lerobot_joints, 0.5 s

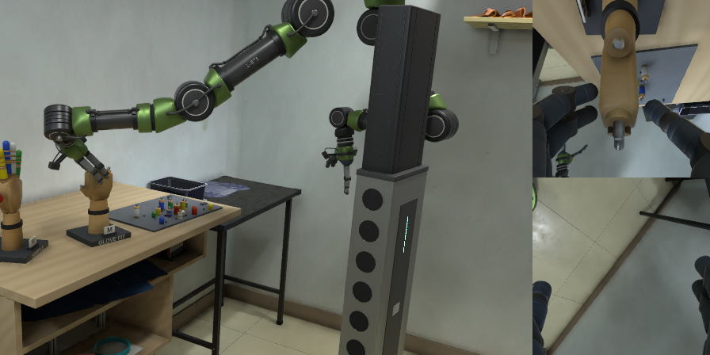R joints -1 -45 139 0 -107 36, 208 -268 134, 33 -37 -87, 76 -43 48, 126, tips 0 -75 146, 12 74 147, -12 74 147. L joints 49 45 40 57 -89 134, 553 544 190, -4 -65 -76, 99 -13 6, 42, tips 0 30 145, 12 -29 146, -12 -29 147. Torso joints 827. Base. Camera -730 1457 552, 58 -79 -22, -79 -60 7
{"right_j1.pos": -1.0, "right_j2.pos": -44.8, "right_j3.pos": 138.7, "right_j4.pos": 0.2, "right_j5.pos": -107.4, "right_j6.pos": 35.7, "right_grip.pos": 100, "right_thumb_x.pos": 0.0, "right_thumb_y.pos": -74.9, "right_thumb_z.pos": 145.6, "right_index_x.pos": 11.5, "right_index_y.pos": 73.7, "right_index_z.pos": 146.7, "right_middle_x.pos": -11.5, "right_middle_y.pos": 73.7, "right_middle_z.pos": 146.7, "left_j1.pos": 49.2, "left_j2.pos": 44.6, "left_j3.pos": 39.8, "left_j4.pos": 56.9, "left_j5.pos": -89.2, "left_j6.pos": 133.9, "left_grip.pos": 34, "left_thumb_x.pos": 0.0, "left_thumb_y.pos": 30.4, "left_thumb_z.pos": 145.4, "left_index_x.pos": 11.5, "left_index_y.pos": -29.3, "left_index_z.pos": 146.3, "left_middle_x.pos": -11.5, "left_middle_y.pos": -29.2, "left_middle_z.pos": 146.8, "t1.pos": 826.7, "forward.pos": 0.0, "left.pos": 0.0, "turn_left.pos": 0.0}

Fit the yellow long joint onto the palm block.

{"right_j1.pos": -0.8, "right_j2.pos": -44.9, "right_j3.pos": 138.7, "right_j4.pos": 0.2, "right_j5.pos": -107.4, "right_j6.pos": 35.4, "right_grip.pos": 100, "right_thumb_x.pos": 0.0, "right_thumb_y.pos": -74.8, "right_thumb_z.pos": 145.6, "right_index_x.pos": 11.5, "right_index_y.pos": 73.6, "right_index_z.pos": 146.8, "right_middle_x.pos": -11.5, "right_middle_y.pos": 73.6, "right_middle_z.pos": 146.8, "left_j1.pos": 47.0, "left_j2.pos": 28.6, "left_j3.pos": 78.6, "left_j4.pos": 54.5, "left_j5.pos": -98.8, "left_j6.pos": 149.1, "left_grip.pos": 34, "left_thumb_x.pos": 0.0, "left_thumb_y.pos": 30.4, "left_thumb_z.pos": 145.4, "left_index_x.pos": 11.5, "left_index_y.pos": -29.4, "left_index_z.pos": 146.2, "left_middle_x.pos": -11.5, "left_middle_y.pos": -29.3, "left_middle_z.pos": 146.7, "t1.pos": 826.6, "forward.pos": -0.1, "left.pos": -0.1, "turn_left.pos": 0.0}
